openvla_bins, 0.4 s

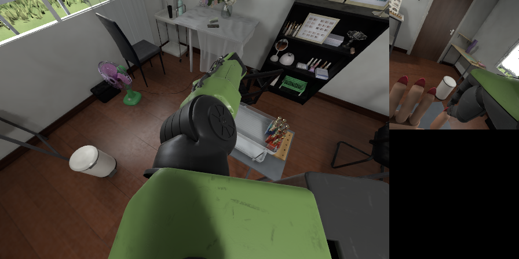R 13 -202 818, -23 58 78, -93 12 -36, 0, tips 16 42 124, 21 52 126, 6 45 63, -11 43 55. Base. Head -82 60. Camera 1557, 0 -49 -87

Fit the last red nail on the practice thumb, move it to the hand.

139 137 129 126 127 128 0 128 128 128 128 128 128 128 128 128 128 128 128 128 128 128 128 128
